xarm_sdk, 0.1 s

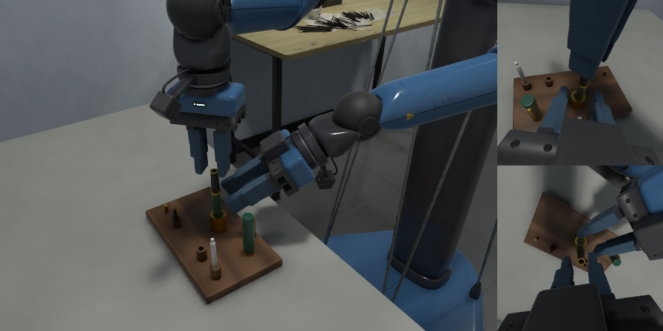R 549 -17 141, 0 0 -100, -61 79 0, 24. L 524 -4 82, 77 -38 -51, -44 -90 0, 36. Base. Camera 805 441 473, -48 -69 -54, -81 59 -3
right.set_servo_cartesian([549.4, -17.2, 140.8, -180.0, 0.1, -142.5])
right.set_gripper_position(219)
left.set_servo_cartesian([524.0, -3.7, 82.5, 179.8, -59.6, -26.0])
left.set_gripper_position(328)
base.move(0.0, 0.0, 0.0)

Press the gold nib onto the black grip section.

right.set_servo_cartesian([557.2, -25.6, 156.5, -180.0, 0.1, -135.5])
left.set_servo_cartesian([489.9, 28.8, 95.6, 176.5, -51.3, -18.8])
base.move(-0.1, 0.0, 0.0)
